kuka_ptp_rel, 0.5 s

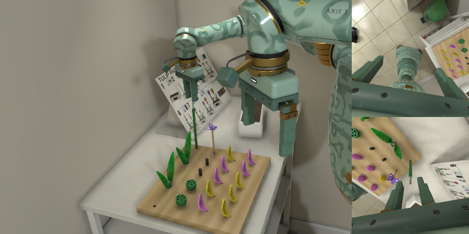R joints 69 92 -70 90 -122 105 -48, 344 -590 253, -1 0 -100, 24 -97 -1, 30. L joints 130 17 -107 83 162 -110 97, 446 64 471, 0 0 -100, 0 -100 0, 110. Torso joints 449. Base. Camera 756 550 817, -26 -85 -47, -94 34 -10

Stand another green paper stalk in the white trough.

R: PTP_REL {A1 -6.18, A2 -1.61, A3 -5.06, A4 -1.77, A5 6.27, A6 -15.12, A7 5.59}
L: PTP_REL {A1 0.01, A2 0.05, A3 0.00, A4 0.05, A5 -0.01, A6 0.01, A7 0.00}
